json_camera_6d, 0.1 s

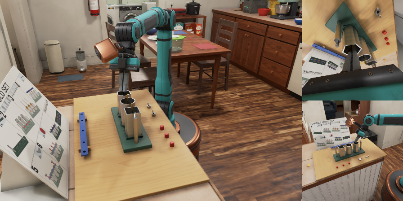R -111 -47 955, -7 100 -2, 98 7 -18, 3. Base. Camera 537, -1 -89 -45
{"arm": {"position": [-0.111, -0.047, 0.955], "rotation": [0.174, 0.028, 0.984, 0.982, 0.071, -0.175], "gripper": 0.003}, "base": [0.000, 0.000, 0.000]}

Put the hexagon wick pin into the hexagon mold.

{"arm": {"position": [-0.111, -0.045, 0.955], "rotation": [0.174, 0.027, 0.984, 0.982, 0.070, -0.176], "gripper": 0.018}, "base": [0.000, 0.000, 0.000]}
